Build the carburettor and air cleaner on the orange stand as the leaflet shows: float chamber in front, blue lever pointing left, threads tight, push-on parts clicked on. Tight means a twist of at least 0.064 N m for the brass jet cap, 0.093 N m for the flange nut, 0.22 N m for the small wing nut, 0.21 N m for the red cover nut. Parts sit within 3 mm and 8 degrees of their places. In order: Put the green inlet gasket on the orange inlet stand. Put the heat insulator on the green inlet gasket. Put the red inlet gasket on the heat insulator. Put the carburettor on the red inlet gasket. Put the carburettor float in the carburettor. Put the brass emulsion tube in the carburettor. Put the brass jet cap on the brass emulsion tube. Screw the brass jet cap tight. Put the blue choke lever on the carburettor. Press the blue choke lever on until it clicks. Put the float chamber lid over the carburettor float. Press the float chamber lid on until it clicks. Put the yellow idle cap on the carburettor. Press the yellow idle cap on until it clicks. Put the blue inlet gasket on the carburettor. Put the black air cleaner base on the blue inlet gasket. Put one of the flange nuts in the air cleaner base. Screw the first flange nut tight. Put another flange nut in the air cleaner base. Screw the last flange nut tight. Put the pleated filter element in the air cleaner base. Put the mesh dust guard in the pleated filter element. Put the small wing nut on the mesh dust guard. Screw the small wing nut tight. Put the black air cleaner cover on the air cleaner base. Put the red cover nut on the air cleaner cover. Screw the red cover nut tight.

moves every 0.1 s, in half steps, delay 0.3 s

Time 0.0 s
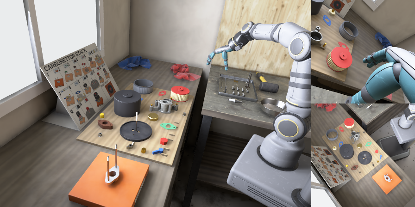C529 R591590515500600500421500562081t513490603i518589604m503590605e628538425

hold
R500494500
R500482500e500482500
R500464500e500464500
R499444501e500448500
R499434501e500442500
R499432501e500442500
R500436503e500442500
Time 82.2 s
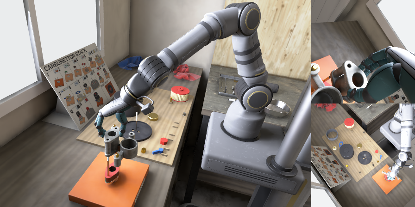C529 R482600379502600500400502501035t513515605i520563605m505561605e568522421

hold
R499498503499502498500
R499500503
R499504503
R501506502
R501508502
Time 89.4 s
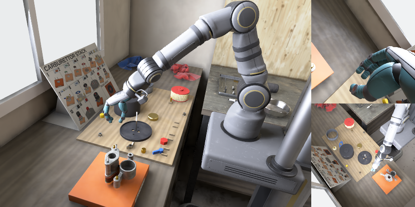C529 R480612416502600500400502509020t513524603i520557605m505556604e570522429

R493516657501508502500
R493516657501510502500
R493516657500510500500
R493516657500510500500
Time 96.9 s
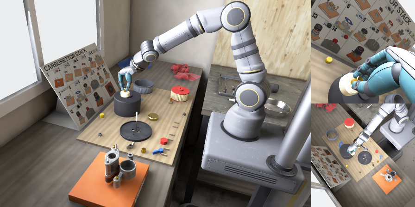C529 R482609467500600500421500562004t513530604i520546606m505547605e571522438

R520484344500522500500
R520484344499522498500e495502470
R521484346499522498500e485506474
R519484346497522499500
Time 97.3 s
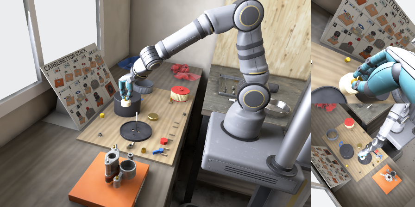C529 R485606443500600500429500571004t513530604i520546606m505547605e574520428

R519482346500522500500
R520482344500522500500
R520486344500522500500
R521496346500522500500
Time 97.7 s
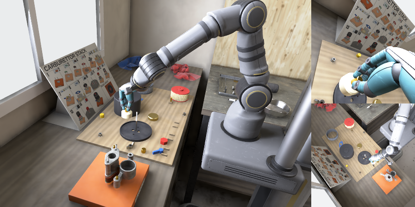C529 R488604419500600500438500579004t513530604i520546606m505547605e572520423

R521510350499522498500
R517534369500520500500
R514556394498518501500
R509566430498516501500
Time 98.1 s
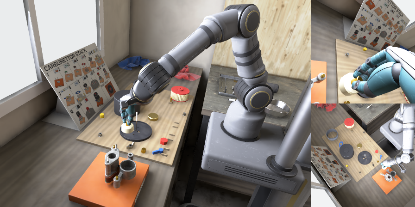C529 R491602395500600500448500586004t513530604i520546606m505547605e565524417

R506564461498512501500
R504546483
hold
hold
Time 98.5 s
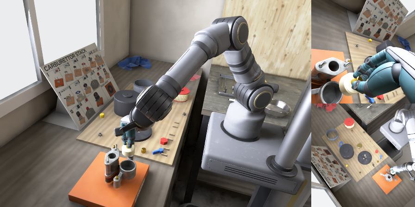C529 R494608376500600500457500590004t513530604i520546606m505547605e557532407

hold
hold
hold
hold
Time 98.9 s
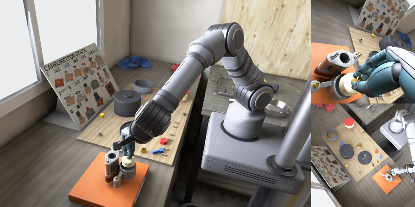C529 R494614374500600500460500592004t513530604i520546606m505547605e554535405

hold
R500498504
hold
hold
R499500503t501512495
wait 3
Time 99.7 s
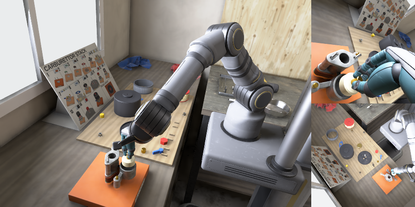C529 R494614374500600500460500592004t513530604i520546606m505547605e554535405

hold
R499500503
R500502504
R498506505
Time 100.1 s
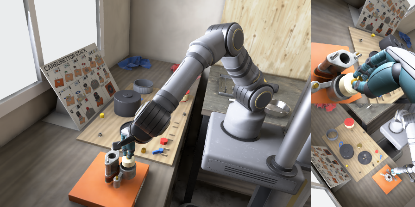C529 R494614374500600500460500592004t512530603i520546606m505547605e554535405

R500510504
R499512503
R501514502
R501514502
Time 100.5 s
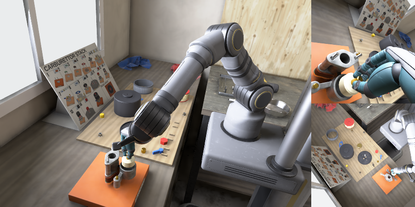C529 R494615374500600500460500592004t512530603i520546606m505547605e554535405

R501514502
hold
hold
hold
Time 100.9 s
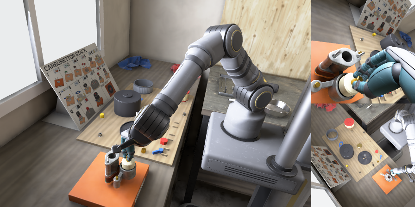C529 R494617374500600500460500592004t512530603i520546606m505547605e553536405

hold
R499508503
R499516503t501511497
R499522503
R501524502
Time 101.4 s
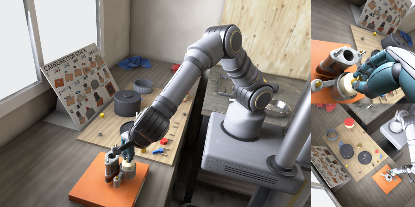C529 R494618374500600500460500592004t512530603i520546606m505547605e553536405

R501520502
R501516502499502498500
hold
hold
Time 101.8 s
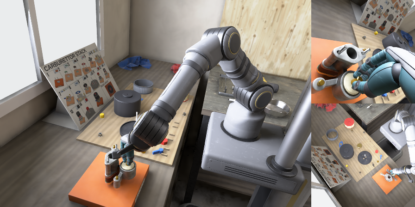C529 R494621374500600500460500592004t512530604i520546605m505547605e552537404

R499500503500500500500
hold
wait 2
Rt501509497i499495498m500496498
Rt500503499i500498499m500498499
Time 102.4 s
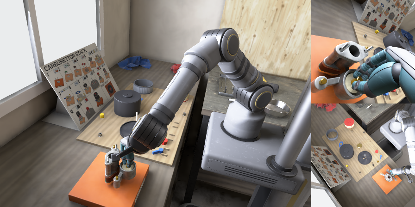C529 R494623374500600500461500592004t512530604i520546605m505547605e551538404

Rt500499500i500501500m500501500
Rt500499500i500501500m500501500
Rt500498500i499502500m500502500
Rt500498500i499502500m500502500
Rt500494500i500507500m500506500
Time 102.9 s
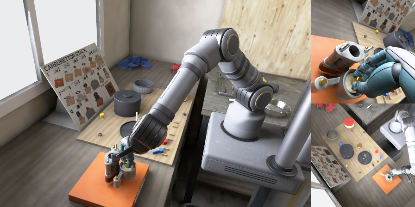C529 R494623374500600500461500592007t512528604i520547606m504548605e551538404

Ri500508500m500506500
Rt501497500
Ri500503500m501502500
R501498502
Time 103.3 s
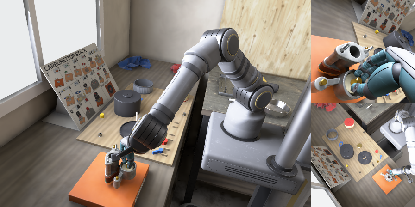C529 R494623374500600500461500592015t512525604i520551606m505552605e551538404

R501494502
R501486502e498498507
R501470502
R501456502
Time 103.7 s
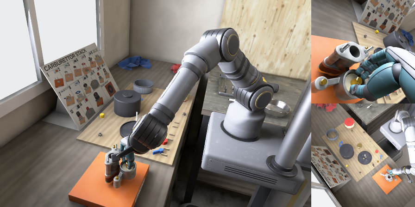C529 R494623374500600500461500592020t513523604i520556606m505555605e551538404

R501446502
R501446502
R499456503
R499468503
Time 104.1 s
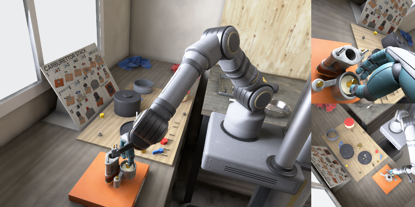C529 R494619374500600500461500592020t513523604i520556606m505555605e552537405

hold
R501490502
hold
hold
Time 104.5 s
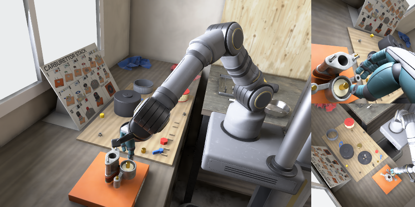C529 R494612374500600500461500592020t513523604i520556606m505555605e554535406

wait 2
Rt500499500i500502500
Rt500492502i500510502m499493495
Rt500481502i497521502m499482480
Rt500472500i497528499m500481466
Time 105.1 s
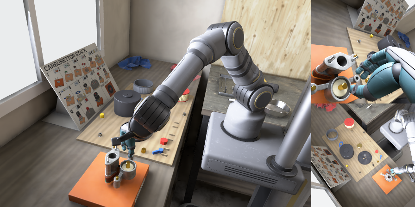C529 R494611374500600500461500592020t513523604i520556606m505555605e554534406

Rt500474497i495523496m501490469
Ri495513496m501499479
Rm500500490
Rm500500494
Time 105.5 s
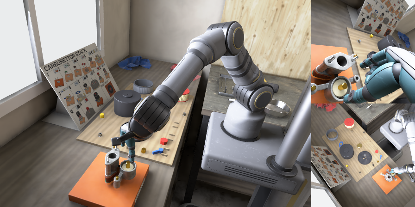C529 R494611374500600500461500592045t513501606i517581607m505536579e554534406

hold
hold
R507502523t500505501i500498500
R514506546t500512502i500493501
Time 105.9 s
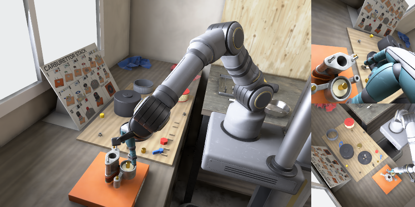C529 R494611374500600500461500592060t512490603i513587604m505537563e554534406

R524510577t500516501i500488500
R531514602t500514500i500491499
R539518622t500511500
R543520638t500511500i500494499
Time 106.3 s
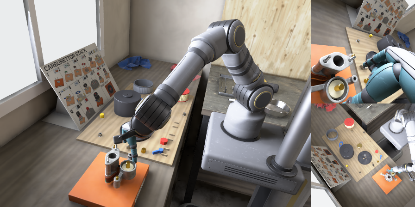C529 R495612378500600500461500592049t513497604i513581606m505537562e555533407

R547520647t500514500i500489500
R548520649i500487500
R550520650502502499500t500510500i500488500
R550522650t500499500i500499500
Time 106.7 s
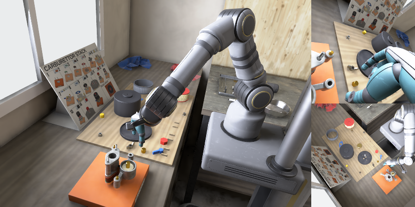C529 R501615396500600500461500592029t513512605i513571605m505537562e563526414

R550522650t500504499i500495499m500500499
R548522649t500502500i500496500m500500501
R548522649t500503500i500496500m500500501
R548522649i500497500m500500501
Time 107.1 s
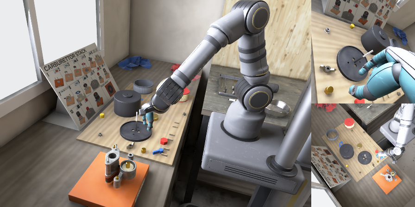C529 R508618419500600500461500592015t513520605i513560605m505537562e573520420

R549522648t500504499i500497499m500500499
R549520648500502500500t500501500i500499500m500500499
R549522646t500503499i500498500
R547520647t501507498i501494498m500500498
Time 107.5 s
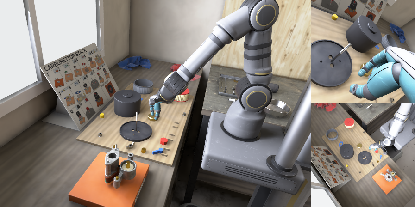C529 R515621439500600500461500592011t513523604i513556605m505537563e581517424

R548522649t500499500i500500501m500500501
R548522649t500501500i500499500m500500501
R549522648t500504499i500496499m500500499
R548522649t499497501i499501500m500500501
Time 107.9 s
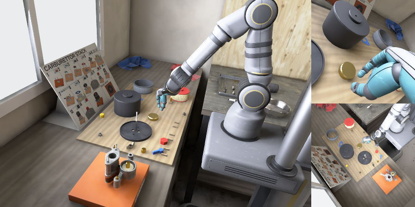C529 R523625465500600500462500592003t513528603i514551604m505536561e583517428

R549520648i499503501m500500501
R549520646m500500501
R548520638500502500500t500498501
R543518625
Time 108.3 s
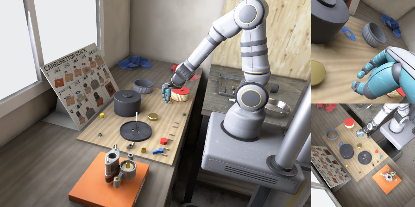C529 R530629487500600500462500593004t513528604i513552604m505536562e580519434

R534514603
R524510579
R515506550502500499500
hold
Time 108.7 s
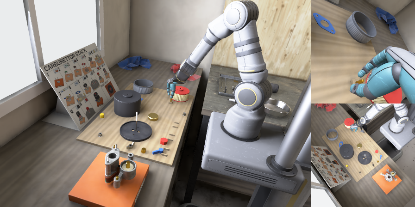C529 R537632509500600499463501593009t512524605i513554605m505536562e576522445

hold
hold
hold
hold
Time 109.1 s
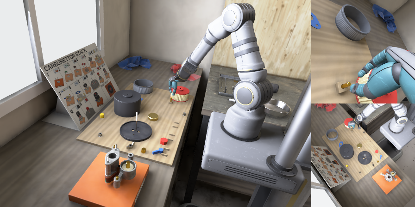C529 R540633517500600500463500593009t512524605i513554605m505536562e577525451

hold
R497500499
hold
hold
R499500498
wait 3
R500516500
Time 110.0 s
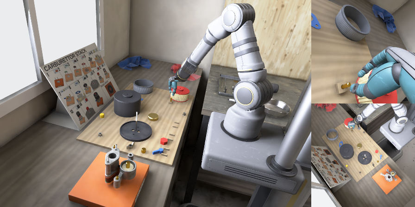C529 R540633517500600500463500593009t512524605i513554605m505536562e577525451

R500530500
R500542500
R500542500
R500532500
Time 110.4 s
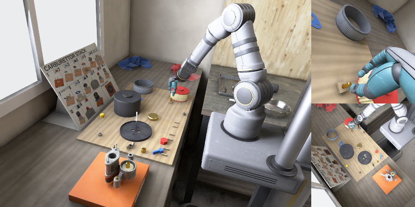C529 R540634516500600500463500593009t512524605i513554605m505536562e577525451

R500522500
R498512501
hold
hold
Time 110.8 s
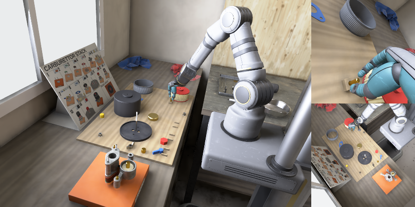C529 R540640516500600500463500593009t512524605i513554605m505536562e578528457

Rt500505500i500497500
Rt500507500i500495500
Rt500507500i500495500
R500500500t500507500i501494500
